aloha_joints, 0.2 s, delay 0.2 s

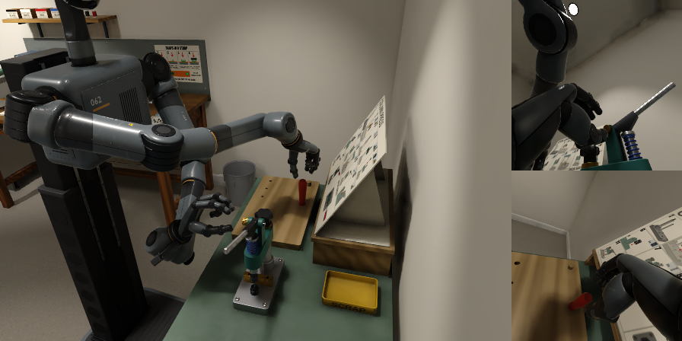R joints 78 -2 -75 58 63 -47 19, 568 283 150, 0 0 -100, 51 86 0, 41, tips 17 18 123, 26 76 125, 6 75 124, -13 40 67. L joints 31 0 -76 60 -95 -100 127, 498 -110 215, 100 9 3, 5 -24 -97, 28, tips 17 -24 124, 26 -69 125, 6 -69 124, -13 -41 66. Torso joints 707. Base. Camera 865 -737 742, -36 80 -48, 92 39 -4
[0.544, -0.001, -1.325, 1.050, -1.652, -1.754, 2.214, 0.29, 0.017, -0.024, 0.124, 0.026, -0.069, 0.125, 0.006, -0.069, 0.124, -0.013, -0.041, 0.066, 1.356, -0.032, -1.314, 1.009, 1.106, -0.820, 0.337, 0.42, 0.017, 0.018, 0.123, 0.026, 0.076, 0.125, 0.006, 0.075, 0.124, -0.013, 0.040, 0.067, 0.707, 0.000, 0.000, 0.000]

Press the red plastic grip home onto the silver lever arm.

[0.544, -0.002, -1.325, 1.046, -1.652, -1.755, 2.217, 0.29, 0.017, -0.024, 0.123, 0.026, -0.069, 0.125, 0.006, -0.069, 0.124, -0.013, -0.041, 0.067, 1.369, -0.033, -1.359, 0.997, 1.136, -0.784, 0.349, 0.43, 0.017, 0.018, 0.123, 0.026, 0.076, 0.125, 0.006, 0.075, 0.124, -0.013, 0.041, 0.066, 0.709, 0.000, 0.000, 0.000]
